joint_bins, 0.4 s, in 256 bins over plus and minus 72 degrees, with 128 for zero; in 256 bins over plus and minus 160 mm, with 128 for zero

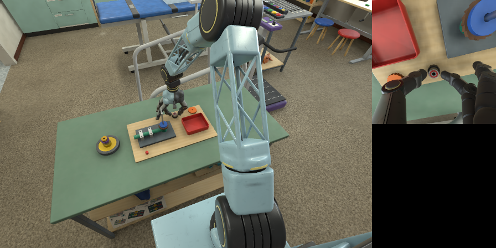R joints 14 43 18 102 -20 38 -59, 733 -14 847, 0 0 -100, 27 96 0, 32, tips 0 -29 176, 30 99 174, 0 26 178, -30 99 174. Torso joints 482. Base. Head -20 50. Camera 13 177 1629, 60 -22 -77, -34 -94 0

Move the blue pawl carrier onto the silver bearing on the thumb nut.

132 125 135 123 135 147 121 88 128 125 128 128 139 120 128 131 128 128 139 120 128 128 128 128 128 128
